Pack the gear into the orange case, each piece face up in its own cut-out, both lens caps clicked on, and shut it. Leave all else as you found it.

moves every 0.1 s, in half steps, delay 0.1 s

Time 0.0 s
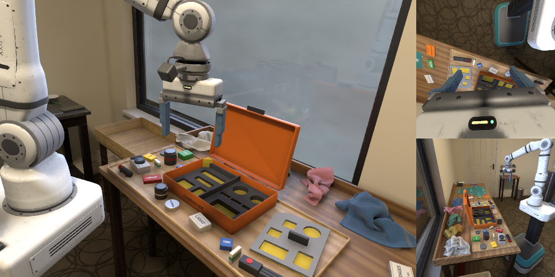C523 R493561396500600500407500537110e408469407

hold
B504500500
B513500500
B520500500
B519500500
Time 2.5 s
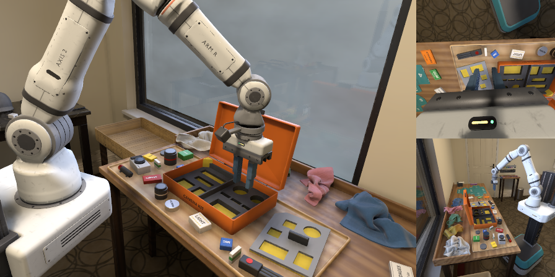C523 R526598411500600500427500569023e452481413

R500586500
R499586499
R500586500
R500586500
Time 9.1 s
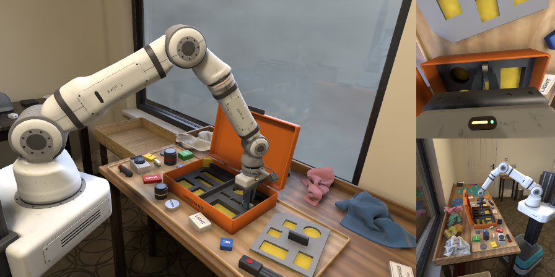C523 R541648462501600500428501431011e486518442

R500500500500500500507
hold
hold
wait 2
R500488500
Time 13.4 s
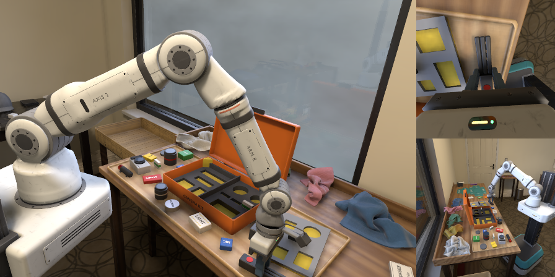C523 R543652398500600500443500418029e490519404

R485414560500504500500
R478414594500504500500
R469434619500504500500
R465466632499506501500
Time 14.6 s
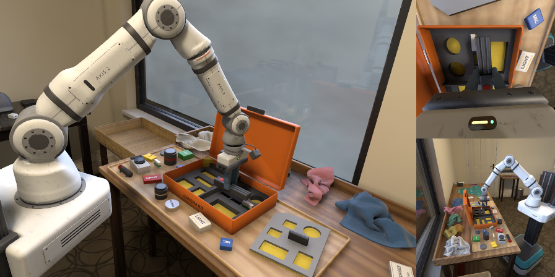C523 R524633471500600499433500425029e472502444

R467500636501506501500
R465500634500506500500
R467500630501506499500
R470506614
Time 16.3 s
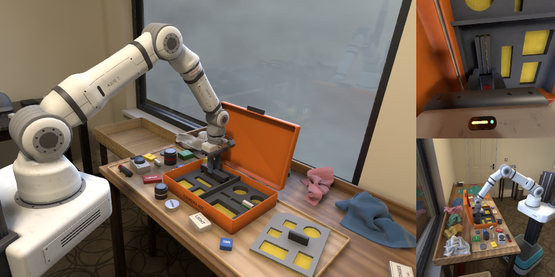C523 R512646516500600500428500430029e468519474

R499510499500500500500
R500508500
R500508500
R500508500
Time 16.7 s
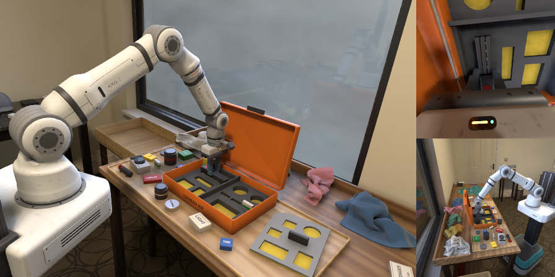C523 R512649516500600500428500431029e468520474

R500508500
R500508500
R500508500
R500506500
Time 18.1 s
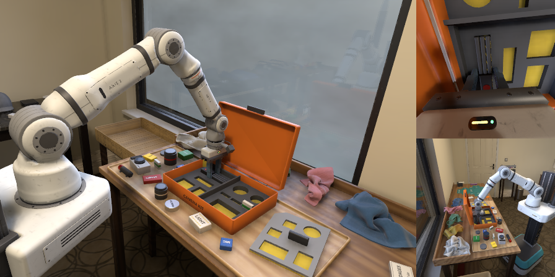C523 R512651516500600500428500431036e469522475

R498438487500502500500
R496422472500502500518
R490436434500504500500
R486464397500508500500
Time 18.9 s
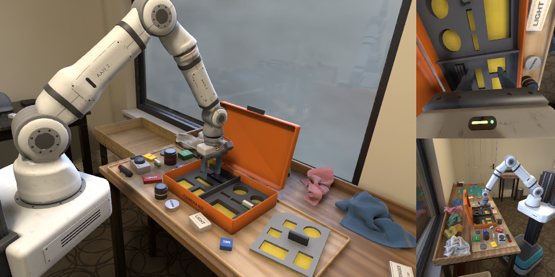C523 R508635484500600500423500436054e465501457

R482498358499510501500
R482500361499508501500
R482500375497508500500
R485504396499506499500
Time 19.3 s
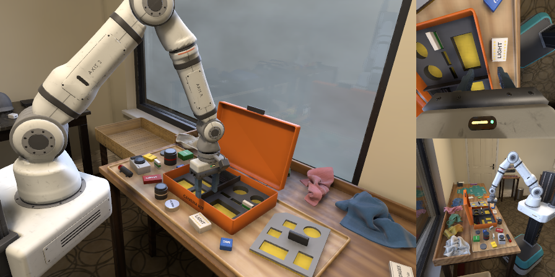C523 R504635454500600501419500442054e466495440

R492524435499504499500
R497544470
R501546493
R501534499
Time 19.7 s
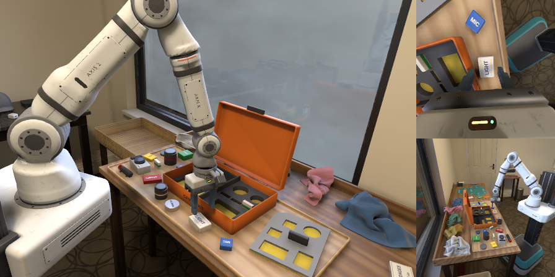C523 R502642442500600500417500444054e470496433

R500518500
R500506500
hold
hold
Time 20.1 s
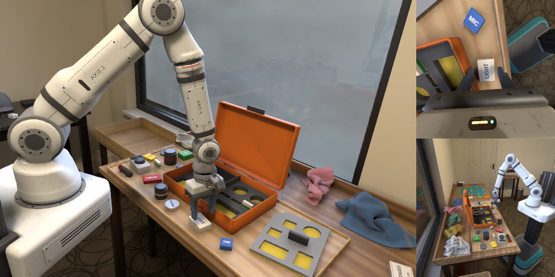C523 R502645442500600500417500444054e473499434

R500506500
R500514500
R499530501
R499540501
R500534500
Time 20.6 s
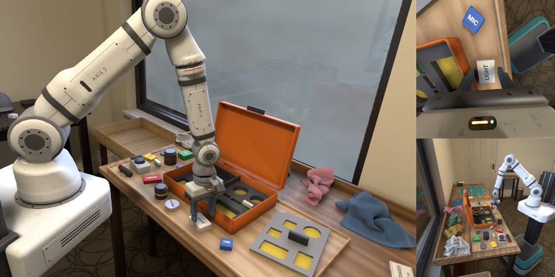C523 R502648442500600500417500444054e475502434

R500520500500500500460
R499508499500500500460
R500502500500500500460
R500500500500500500460
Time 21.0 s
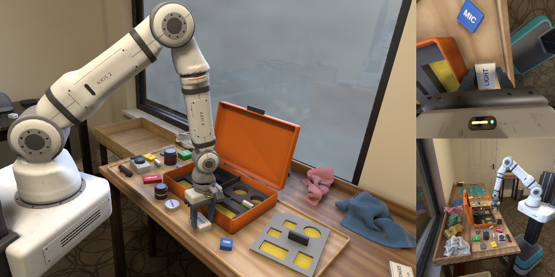C523 R502653442500600500417500444046e479506435

R500500500500500500490
R500500500500500500490
R500500500500500500490
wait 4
R500488500
R500474500
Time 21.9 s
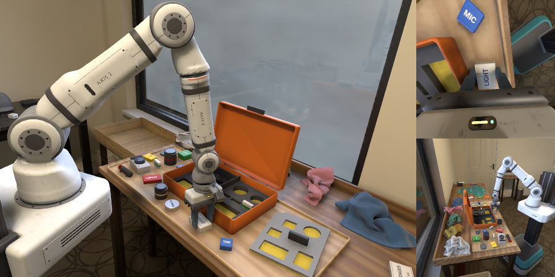C523 R502653443500600500417500444045e479506435

R499444501
R497418509
R491406533500498500500
R482414560500494500500
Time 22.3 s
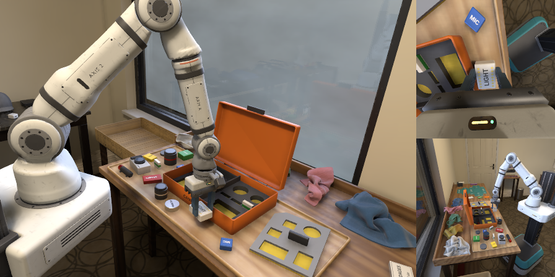C523 R502640444500600500417500444045e471497434

R475440592501492501500
R469468613501490501500
R467488624501490501500
R465498626500490500500
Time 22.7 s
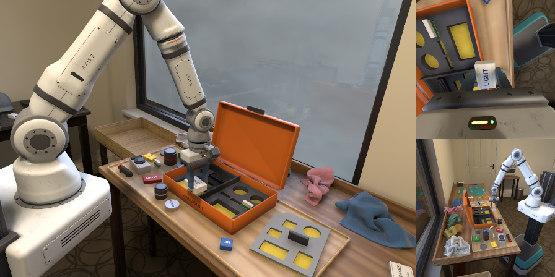C523 R496629464500600500421500438045e458489441

R465502626500490500500
R466506622501490501500
R471524604501490501500
R479546579501492501500
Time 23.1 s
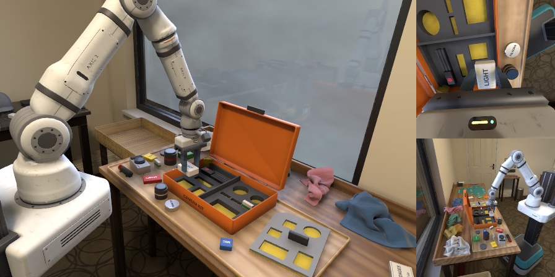C523 R488630490500600499426499433045e453492456

R488566546
R496574519
R499558504
R500534500
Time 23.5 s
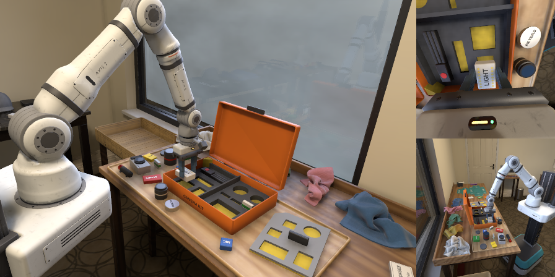C523 R486643498499600499428499431045e456501467

R500512500
hold
hold
hold
R499504499501498499500
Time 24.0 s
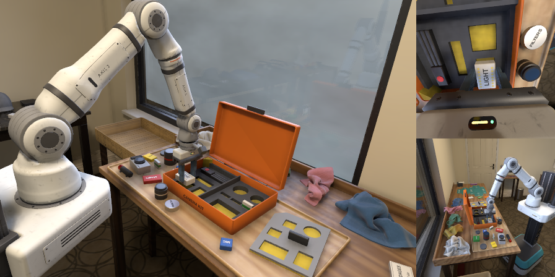C523 R486646499499600500428499431045e458504469

R499508499
R499510499
R499508499
R501508499
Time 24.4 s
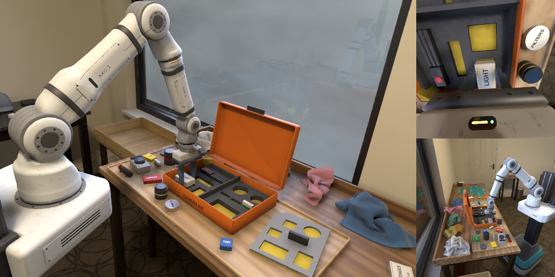C523 R486648498500600500428500430045e459505470

R501510499
R500510500
R500510500
R500510500
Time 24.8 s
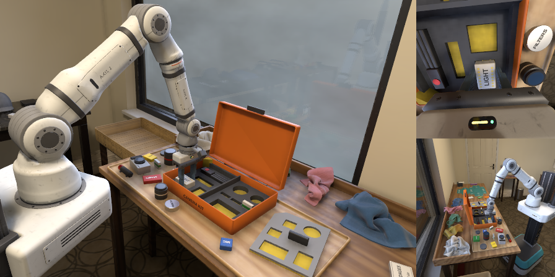C523 R486650498500600500428500430045e460507470

R500508500
R500504500
hold
hold
R500500500500500500510
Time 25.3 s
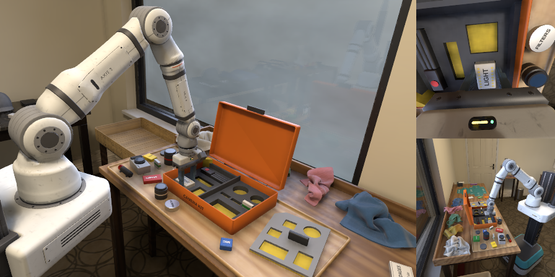C523 R486651498500600500428500430045e460508471

R500500500500500500507
hold
hold
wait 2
R497488500
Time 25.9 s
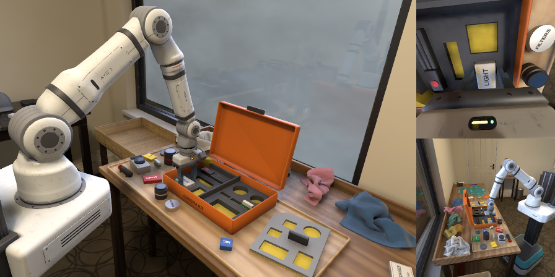C523 R486651498500600500428500430052e460508471

R493472502
R476444508
R451422517500500500487
R419420529
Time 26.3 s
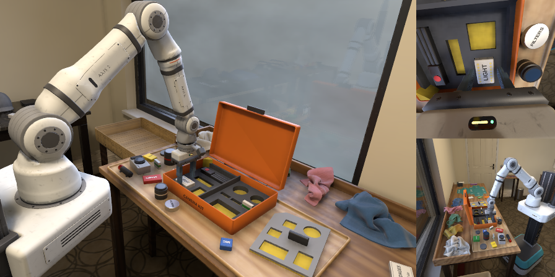C523 R484645499500600500428500430052e457503469

R394436538500502500500
R383464544
R379488546
R376498546
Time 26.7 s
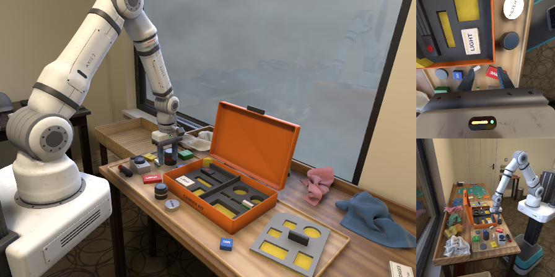C523 R463632506501600500428501431052e439492469

R376500546
R376500546500502503500
R380504544
R400512538
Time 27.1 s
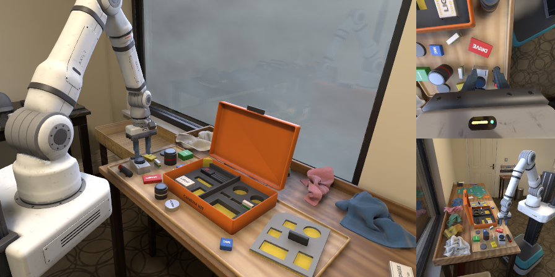C523 R437632516501600500427500431039e424491475

R423524527
R457546517
R482562508
R494552503
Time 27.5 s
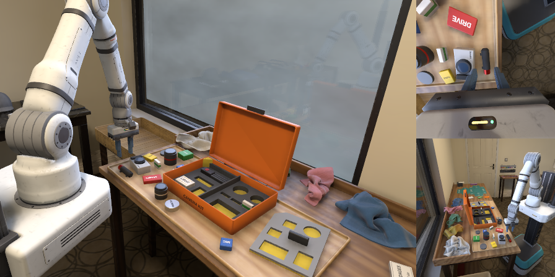C523 R420637521500600500427500432039e415495482

R497532500
R499514499
hold
hold
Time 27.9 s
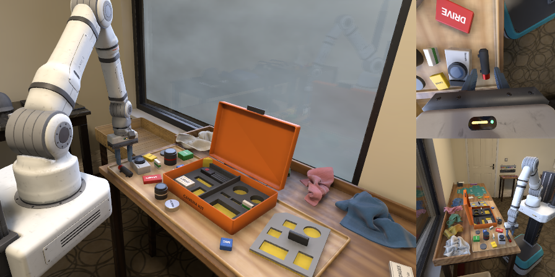C523 R419645522500600500427500432039e415501487

hold
R503506500
R504516501500498500500
R503530503
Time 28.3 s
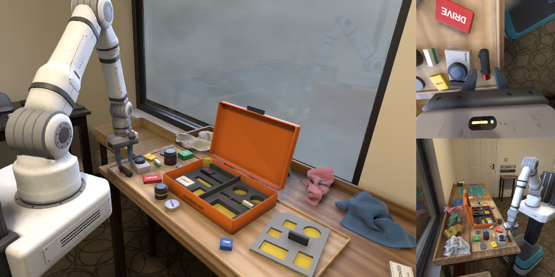C523 R420646522500600500427500431039e415501488

R501540501500498500500
R500534500
R500522500500498500461
R500510500
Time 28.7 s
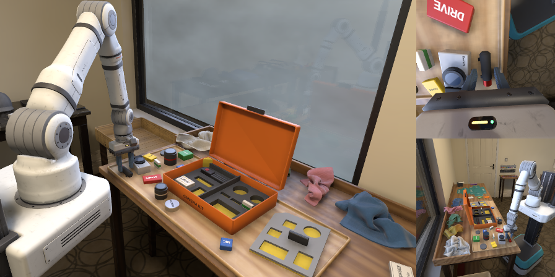C523 R420653522500600500428500430039e416506492

hold
hold
hold
hold
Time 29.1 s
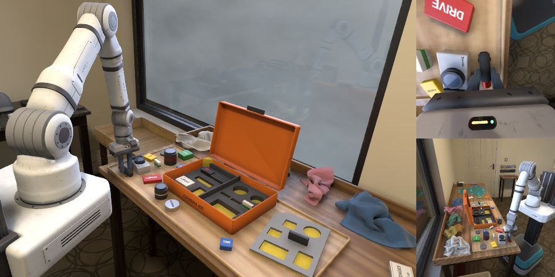C523 R420654522500600500429500430023e417507493

hold
hold
R500488500
R504472498
R524444495
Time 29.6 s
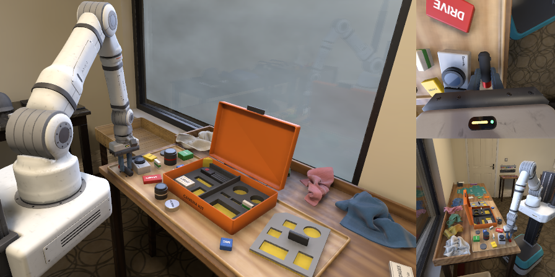C523 R420652522500600500429500430023e416507493

R549422488
R583418481
R609430476
R625460474
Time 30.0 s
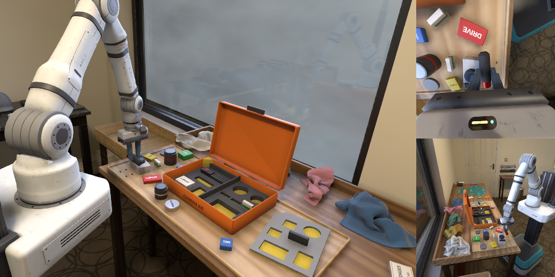C523 R433637519499600500429500430023e421496482

R628484474
R628498474
R629500472
R629502472
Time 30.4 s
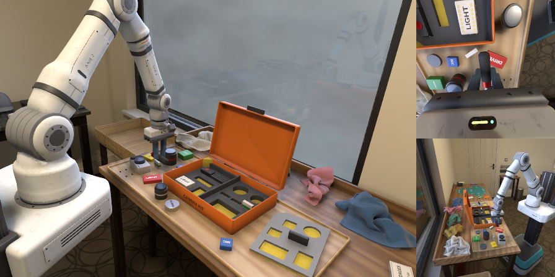C523 R460633514499600500429499430023e436494474

R629502472
R628500474500502497500
R622502474
R602510478
